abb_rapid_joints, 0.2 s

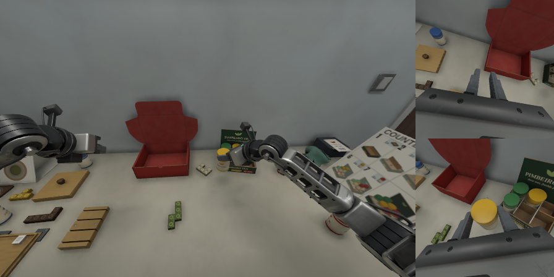R joints 32 38 -33 110 -135 60 9, 541 -138 990, 65 44 -62, 55 -83 -1, 55. L joints 60 68 -55 118 -129 71 49, 522 301 1075, 70 1 -71, 1 -100 0, 22. Torso joints 468. Base. Camera 128 -11 1359, 82 -11 -56, -13 -99 0
T_ROB_R: MoveAbsJ [31.7,38.2,-33.4,109.7,-135.3,59.9,8.6], vmax, fine, tool0;
T_ROB_R: g_MoveTo 54.7;
T_ROB_L: MoveAbsJ [60.2,67.6,-54.6,118.3,-129.2,71.0,49.1], vmax, fine, tool0;
T_ROB_L: g_MoveTo 21.9;
Set_torso [467.9];
Set_base [0.0,0.0,0.0];

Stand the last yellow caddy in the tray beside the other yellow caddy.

T_ROB_R: MoveAbsJ [32.9,40.1,-30.9,105.1,-134.0,58.9,8.2], vmax, fine, tool0;
T_ROB_R: g_MoveTo 49.7;
